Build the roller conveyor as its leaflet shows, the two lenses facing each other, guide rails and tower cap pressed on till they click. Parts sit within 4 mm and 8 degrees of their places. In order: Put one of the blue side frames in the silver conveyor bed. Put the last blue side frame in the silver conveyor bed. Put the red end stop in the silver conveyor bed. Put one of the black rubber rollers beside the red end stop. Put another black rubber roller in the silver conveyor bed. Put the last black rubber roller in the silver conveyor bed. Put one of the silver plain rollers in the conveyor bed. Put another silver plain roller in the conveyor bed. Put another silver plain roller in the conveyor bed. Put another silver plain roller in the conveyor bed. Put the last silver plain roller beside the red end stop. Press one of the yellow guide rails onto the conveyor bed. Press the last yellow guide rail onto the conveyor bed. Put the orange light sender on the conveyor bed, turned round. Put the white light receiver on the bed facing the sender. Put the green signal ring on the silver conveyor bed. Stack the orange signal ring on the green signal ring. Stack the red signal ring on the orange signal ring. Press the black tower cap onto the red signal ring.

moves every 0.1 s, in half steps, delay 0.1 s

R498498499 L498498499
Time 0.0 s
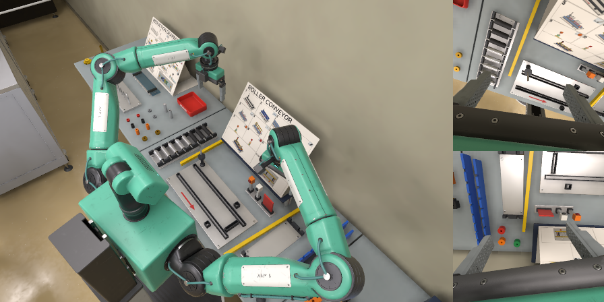C551 R539725397500600500425499566110e558686307 L482717500500600500575500434110e390676487

R498496499 L498496499
R498488499e501488504 L498488499e504490501
R498476499e501476504 L498476499e504478501
R498464499e501464504 L498464499e504466501
R498454499e501460504 L498456499e504462501
R498446499e500454506 L498446499e506458500
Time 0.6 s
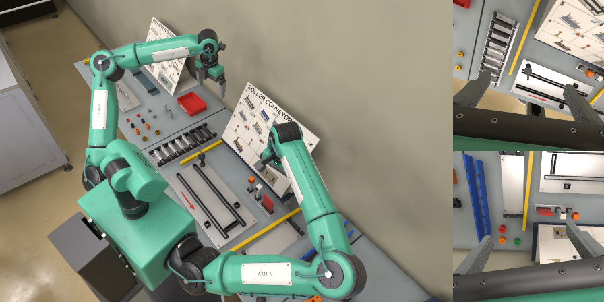C551 R539721397500600500425499566110e558681307 L482712500500600499575500434110e390671487

R498448499e500454506 L498446499e506458500
R498450499e499454504 L498450499e506456500
R498452499e501456504 L498454499e504456501
R498454499e501456504 L498454499e504456501
R498454499e501456504 L498454499e504458501
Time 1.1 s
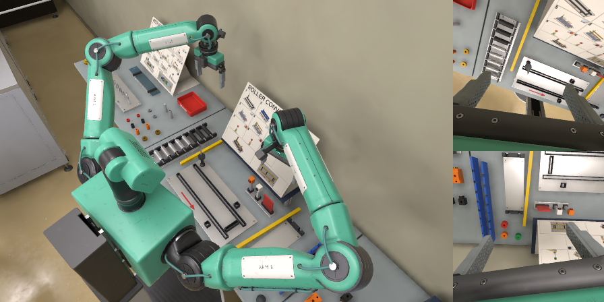C551 R539707397500600501425499566110e558670307 L482699500500600499575500434110e391660487

R498456499e501456504 L498458499e504460501
R498456499e501458504 L498456499e504460501
R498460499e501460504 L498458499e505462503
R498456499e501458504 L498456499e504460501
R498456499e501458504 L498456499e504458501
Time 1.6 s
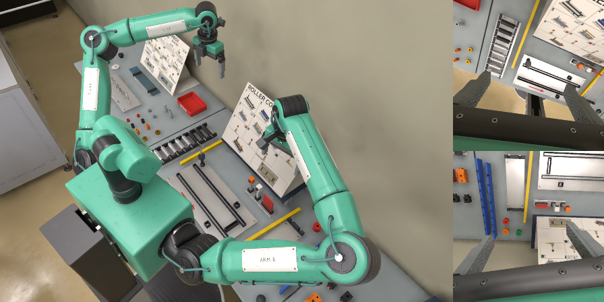C551 R539695397500600500425499566110e558656307 L483687500500600500575500434110e391646487

R496454499e501456504 L496456499e504458501
R496458499e501458504 L498458499e505460503
R498456499e501458504 L498456499e505460503
R498456499e501458504 L498456499e504460501
R498456499e501458504 L498456499e504460501
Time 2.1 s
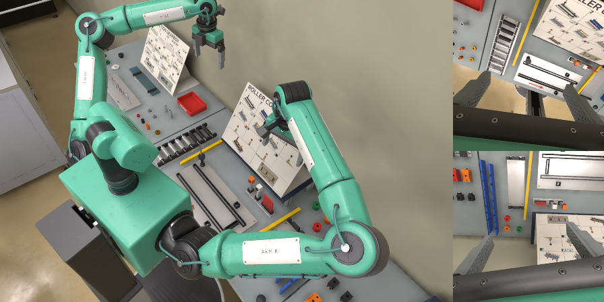C551 R539684397500600500425499566110e558645307 L482676500500600500575500434110e391635487

R498458499e501458504 L498458499e504460501
R498462499e503460503 L498462499e503460503
R498470499e503462503 L496470499e501462504
R498482499e503474503 L496482499e503476503
hold
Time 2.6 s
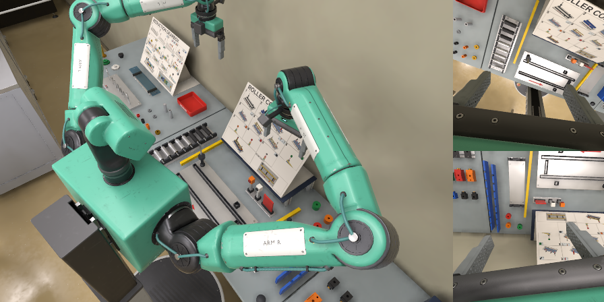C551 R539675397500600500425500566110e558636307 L482667500500600500575500434110e390626487

hold
hold
hold
L497496497
B498502497
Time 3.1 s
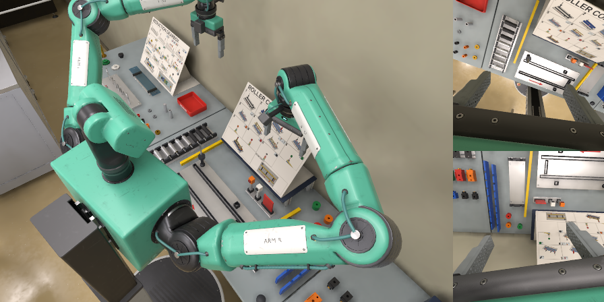C551 R539675397500600500425499566110e558636307 L482667500500600499575500434110e390626487

B491510486
B481522470
B472533455
R481490497 B468539447
B468539448
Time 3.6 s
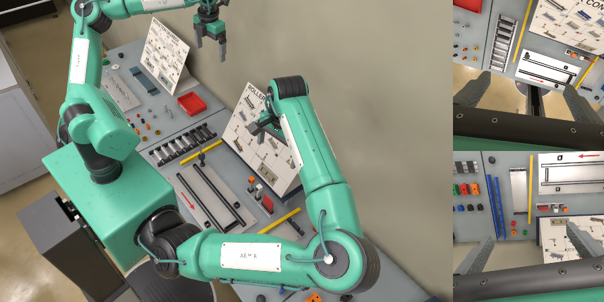C551 R530675385499600500432499573110e544636296 L484667494499600500569500427110e389625489

B473532456
B482520472
hold
hold
hold
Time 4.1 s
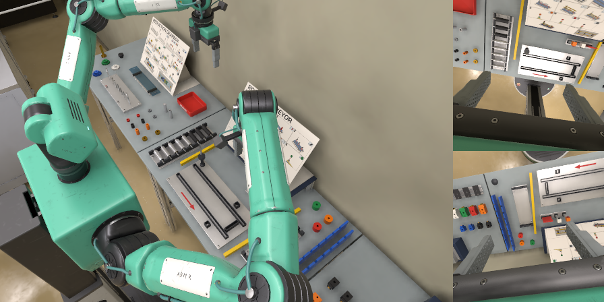C551 R516675375500600500440500580110e517636283 L481667488500600499561500421110e390626493

hold
hold
hold
hold
hold
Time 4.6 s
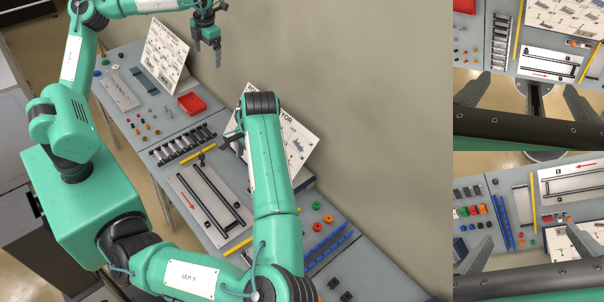C551 R516674374500600501440499580110e518636282 L481666487500600500561500421110e389625493

hold
hold
hold
hold
L498500494497498497500
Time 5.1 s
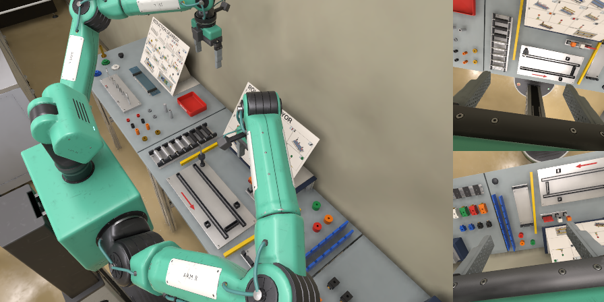C551 R517675374500600500440499580110e518636282 L482667487500600500561500421110e389625493

L506506490495494495500
L511510487490490493500
L513510480485488490500
L515512473480484487500
L518512468477480486500
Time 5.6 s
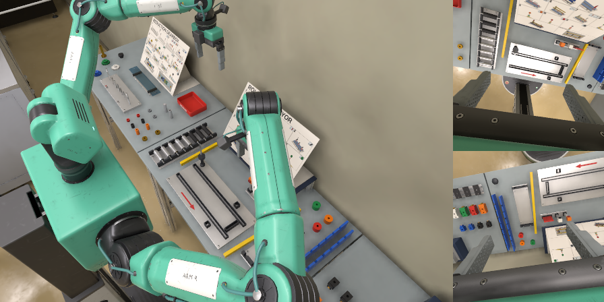C551 R517675374500600500440499580110e518636282 L486669483507599489567487427110e388628495

L522510461471476485500
L525508456465472485500
L528504453460466484500
L530498452454460484500
L529488448447458488500
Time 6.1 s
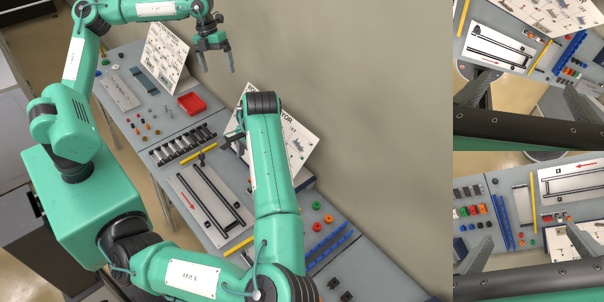C551 R517675374500600501440499580110e518636282 L492671473524591467579462453110e386633500

L527480449439454490500
L528470453432450494500
L526460459425448498500
L524450468419446502500
L522444481411446508500e473552530
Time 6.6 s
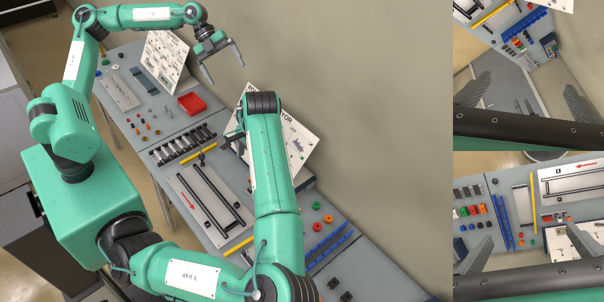C551 R516675374500600501440499580110e518636282 L500664461550560438584449518110e381642506

L520436497404446512500e473558530
L516434514397448518500e471560529
L509436533392450522500e466558526
L504440551387450526500e461558523
L499450571381452527500
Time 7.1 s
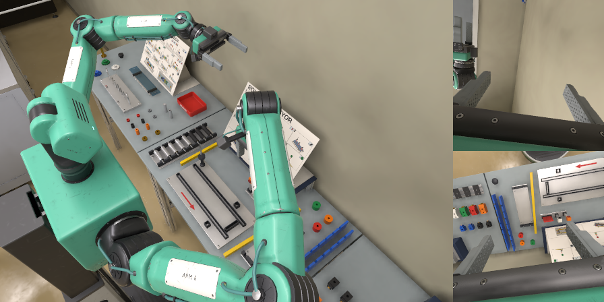C551 R517675375500600501440499580110e518636282 L505649465577511437562509578110e372655513

L493462587377456526500
L484480600373458527500
L477500610370460526500
L466524615368460525500e451560510
L456546618367460523500e447552504
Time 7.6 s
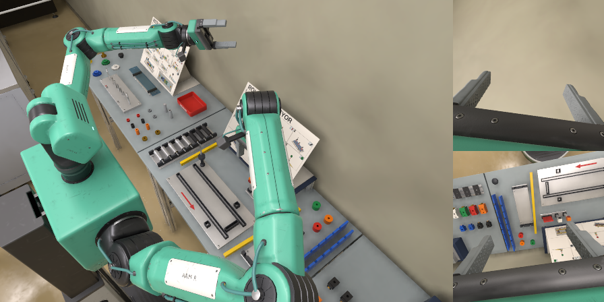C551 R516675374500600501440499580110e518636282 L502644490596483479523592530110e360669517

L444564613368458518500e448548500
L435586603372456517500e445544497
L422604592373454515500
L413614574379450513500
L418626554383450512500
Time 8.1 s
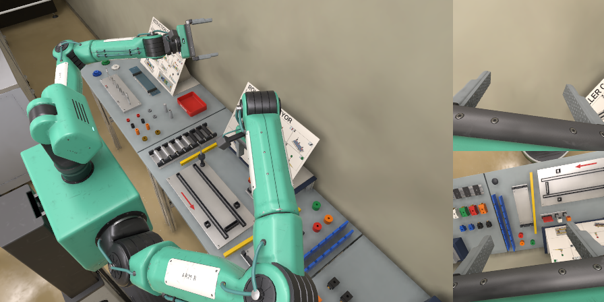C551 R516675375500600500440499580110e518636282 L485666517595505530518569430110e344681517

L428630533391450510500
L432632517397450510500
L434626502407448509500
L442622491413448510500
L449618481417448509500
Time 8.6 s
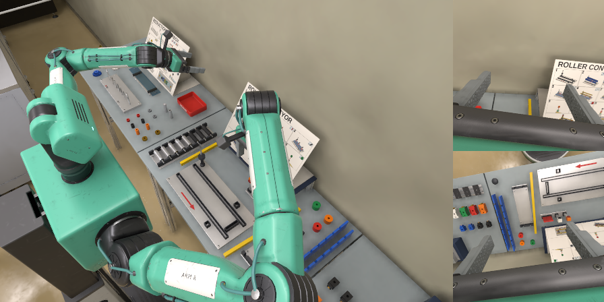C551 R516675375500600500440499580110e518636283 L466699524574550545555493417110e335687514

L454610476424448509500
L452602470430446511500
L449592466437448513500
L446582463444448516500
L444574462450448516500
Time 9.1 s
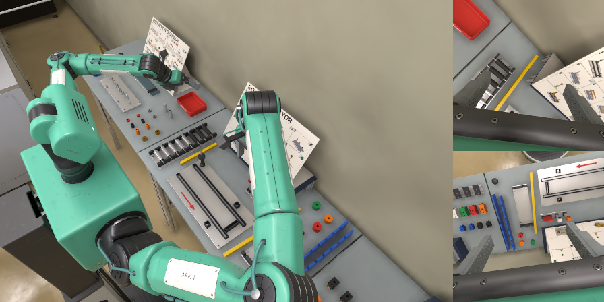C551 R516675375500600500440499580110e518636283 L454727517549581532586460468110e335691514

L446566461455450519500
L448558463462452519500e506520500
L450552462466454520500
L452546463470458519500
L455536467476462517500
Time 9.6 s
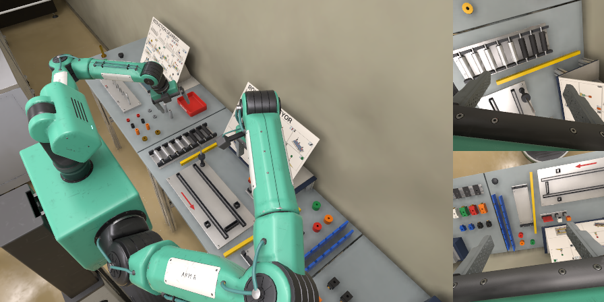C551 R516675375500600500440499580110e518635282 L440743507524596516594473522110e335695514

L458530468480464518500
L461524472482468517500
L466518474485474514500
L471514479489478513500
L476512482491482511500
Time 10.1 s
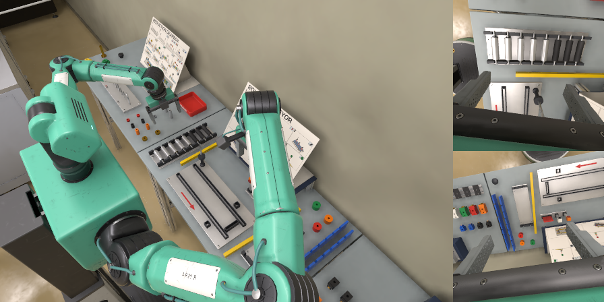C551 R516675375500600500440499580110e518635282 L430750500507600504586492551110e335696514

L481508485492486508500
L487504489496490507500
L492502492
hold
L498498499500500500500
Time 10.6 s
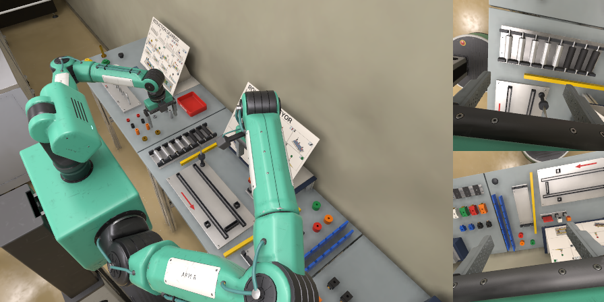C551 R516675375500600500440499580110e518635282 L427752497500600500581500559110e335697514

hold
L499498498
hold
hold
hold
L497496497
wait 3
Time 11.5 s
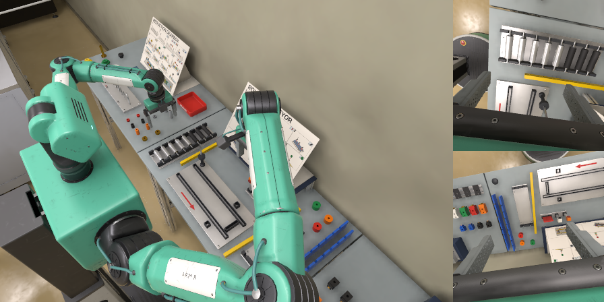C551 R516675375500600500440500580110e518635282 L427752497500600500581500559110e335697514

hold
R496500499501502502500
R488504503504504505500
R482506509505506511500
R473508514507508517500
R466508520508512523500
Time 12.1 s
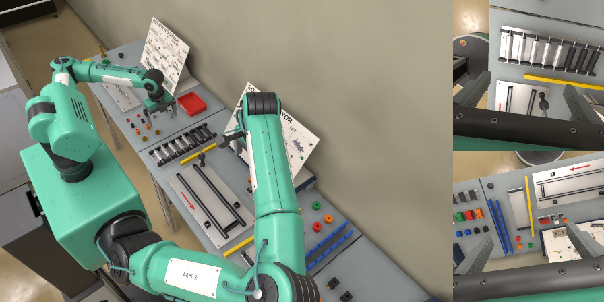C551 R514676376494600503443494582110e518636283 L427752497500600500581500559110e335697514

R457508525510518528500
R450506529512522534500
R444502530511524540500
R439496536511528547500 L499498496
R436488539509534554500
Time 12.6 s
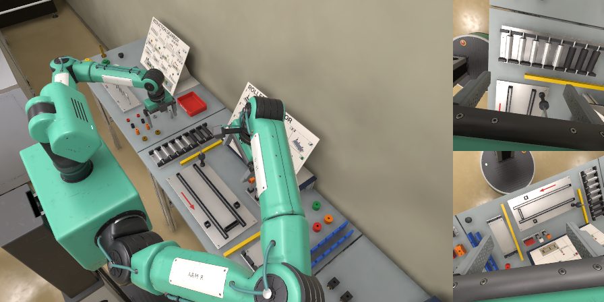C551 R502677384467593515463473589110e522640284 L427752497500600500581500559110e335697514

R435480543504538559500
R436470545502542566500
R441458548498546573500
R452446551491550579500
R465436553485550587500
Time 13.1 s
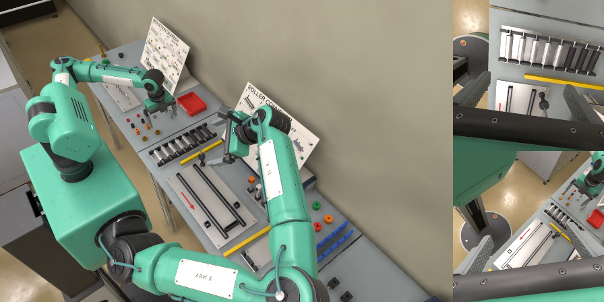C551 R486670396431563535517467593110e526646284 L427752497500600500581500559110e335697514

R482430555478550593500
R503428555472550599500
R526430557465550605500
R547436557459548611500
R570450557452544617500
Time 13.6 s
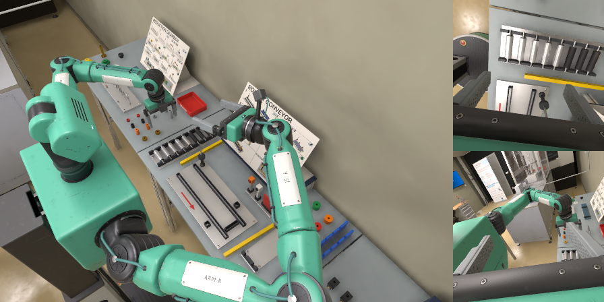C551 R487653411422508562561528574110e530655284 L427752497500600500581500559110e335697514

R590470554449540622500
R608494551446538627500
R617522546443534630500
R619550539442530633500
R614580530441528637500
